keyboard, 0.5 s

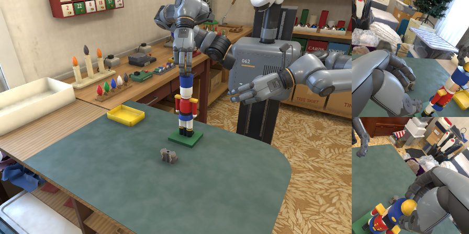R 36 309 845, 1 100 1, -18 1 -98, 33, tips 17 22 123, 26 72 124, 6 72 125, -13 40 65. L 196 358 755, -66 53 53, 64 1 77, 36, tips 17 -20 123, 26 -73 125, 6 -73 124, -13 -41 66. Camera 604, -1 51 86, 100 1 0

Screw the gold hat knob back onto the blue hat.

R> a3 r1 w1 k1 q59 x6 thumb 0 4 0 index 0 -4 0 middle 0 -5 0 ring 0 0 1 L> x1
